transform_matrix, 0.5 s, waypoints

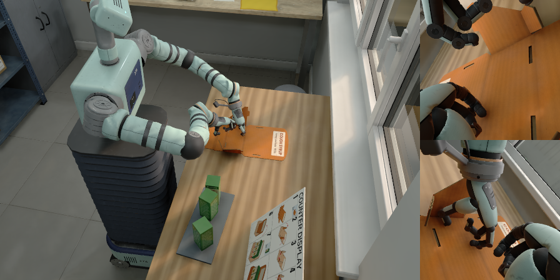R 418 88 65, 12 6 -99, 89 44 13, 31, tips 12 9 91, 13 70 91, 5 37 63. L 471 166 1, 0 1 -100, -60 80 0, 31, tips 13 -9 91, 13 -69 91, 5 -37 63. Base. Camera 520 -1026 1161, -11 69 -71, 99 13 -2
right matrix: -0.449 0.886 0.117 0.418 0.894 0.444 0.065 0.088 0.005 0.134 -0.991 0.065; gripper: 0.031; thumb: 0.012 0.009 0.091; index: 0.013 0.070 0.091; middle: 0.005 0.037 0.063
left matrix: -0.800 -0.600 0.001 0.471 -0.600 0.800 0.006 0.166 -0.004 0.004 -1.000 0.001; gripper: 0.031; thumb: 0.013 -0.009 0.091; index: 0.013 -0.069 0.091; middle: 0.005 -0.037 0.063
base: 0.000 0.000 0.000

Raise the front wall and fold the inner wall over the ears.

right matrix: -0.320 0.942 0.102 0.353 0.947 0.318 0.035 0.116 0.001 0.108 -0.994 0.021; gripper: 0.032; thumb: 0.013 0.009 0.090
left matrix: -0.798 -0.602 -0.009 0.470 -0.602 0.798 0.013 0.167 0.000 0.016 -1.000 -0.010; gripper: 0.038; thumb: 0.013 -0.007 0.092; index: 0.011 -0.079 0.094
